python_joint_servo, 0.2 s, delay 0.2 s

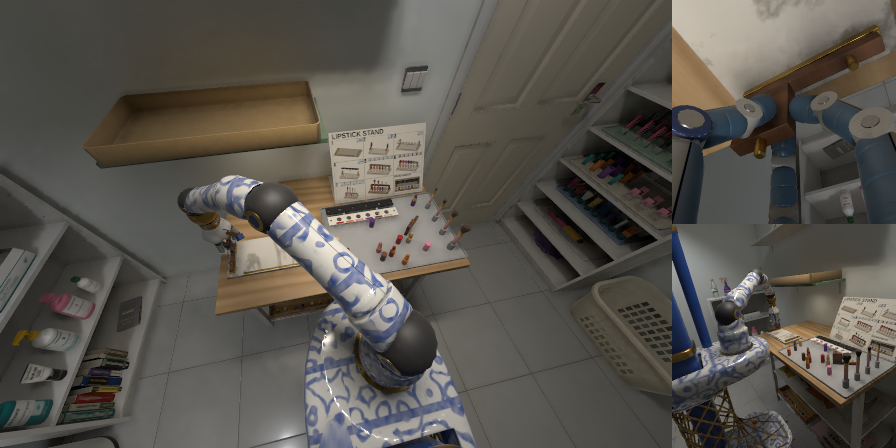R joints -38 59 14 63 -16 57 -66, 497 435 75, 5 3 -100, -50 87 0, 10, tips 0 -14 146, 11 6 146, -11 6 146. Torso joints 506. Base. Head -11 54. Camera 13 137 771, 58 -12 -80, -20 -98 0
arm.servo_j([-0.664, 1.032, 0.250, 1.095, -0.280, 0.989, -1.153])
arm.gripper.move(0.010)
arm.move_thumb(0.000, -0.014, 0.146)
arm.move_index(0.011, 0.006, 0.146)
arm.move_middle(-0.011, 0.006, 0.146)
torso.move(0.506)
base.move(0.000, 0.000, 0.000)
head.move(-0.199, 0.934)

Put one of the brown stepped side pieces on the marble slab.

arm.servo_j([-0.666, 1.041, 0.250, 1.087, -0.282, 0.987, -1.153])
arm.gripper.move(0.000)
arm.move_thumb(-0.001, -0.005, 0.141)
arm.move_index(0.007, 0.004, 0.144)
arm.move_middle(-0.002, -0.004, 0.140)
head.move(-0.197, 0.934)
